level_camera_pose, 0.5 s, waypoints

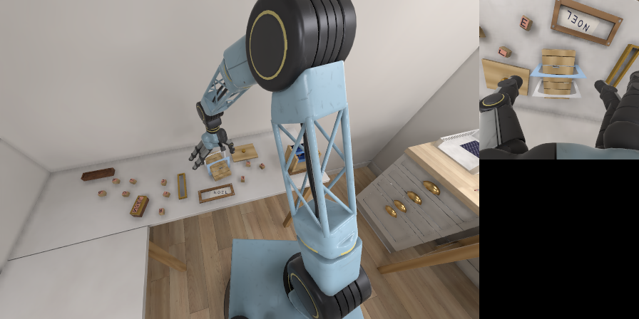R -114 678 571, 0 100 0, -89 0 -45, 141, tips 0 -83 176, 30 125 157, 0 81 178, -30 125 157. Camera 825, 0 78 63, 100 0 0
R472669393500600500411500455141t500500500i500500500m500500500r500500500

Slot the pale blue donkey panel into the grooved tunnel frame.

R471672393500600500411500455141
